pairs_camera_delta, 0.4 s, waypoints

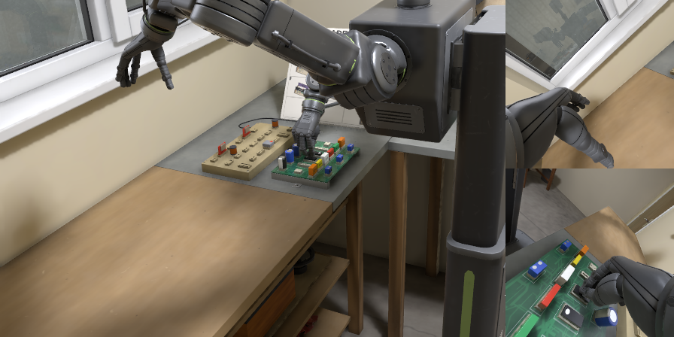R 162 -43 1743, 8 89 44, -52 42 -74, 0, tips 12 39 103, 20 39 104, 4 40 103, -8 36 47, -18 35 43. L -206 -173 1244, 9 89 44, 86 16 -49, 81, tips 13 10 103, 18 -89 104, 3 -90 105, -11 -90 102, -24 -88 86. Base. Camera 796, -9 -89 -44

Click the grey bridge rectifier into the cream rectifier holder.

R: position x=-23 y=-35 z=+2 rotation rx=+1.3 ry=+13.5 rz=+6.7 grip=+37 thumb thumb_x=+1 thumb_y=-25 thumb_z=+2 index index_x=+2 index_y=+25 index_z=+2 middle middle_x=+0 middle_y=+25 middle_z=+3 ring ring_x=+0 ring_y=-2 ring_z=+8 little little_x=+1 little_y=-2 little_z=+6 | L: position x=+0 y=+0 z=+0 rotation rx=+0.1 ry=+0.0 rz=+0.0 | base forward=+0 left=+0 turn_left=+0.0
